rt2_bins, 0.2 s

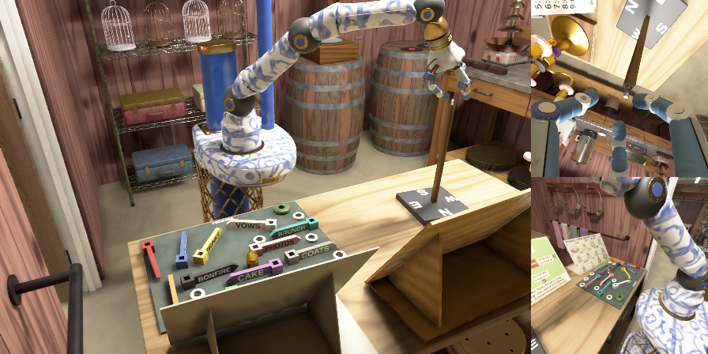R 520 481 381, 9 48 -87, -99 16 -1, 45, tips 0 -37 147, 23 14 147, -23 13 147. Base. Camera 1335 -412 731, -82 32 -48, 38 92 -4

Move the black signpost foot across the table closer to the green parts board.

0 128 128 128 128 128 128 180 128 128 128 128 128 128 128 128 128 128 128 128
